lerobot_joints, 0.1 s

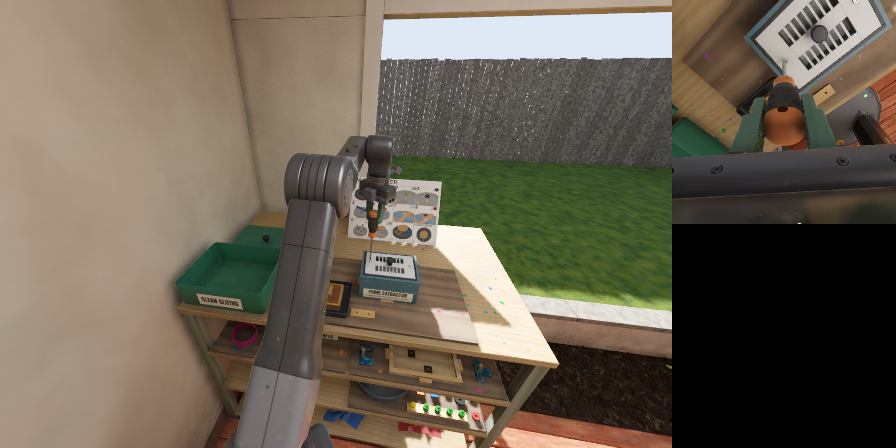R joints 40 50 37 0 93 31, 528 -470 1153, 0 1 -100, -94 -33 0, 31. Torso joints 512. Camera -87 -41 1577, 77 -37 -52, -43 -90 0
{"j1.pos": 39.6, "j2.pos": 49.7, "j3.pos": 37.1, "j4.pos": 0.3, "j5.pos": 93.2, "j6.pos": 31.0, "grip.pos": 28, "t1.pos": 511.7}

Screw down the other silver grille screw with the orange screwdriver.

{"j1.pos": 39.4, "j2.pos": 49.9, "j3.pos": 36.9, "j4.pos": 0.2, "j5.pos": 93.5, "j6.pos": 1.7, "grip.pos": 19, "t1.pos": 511.8}
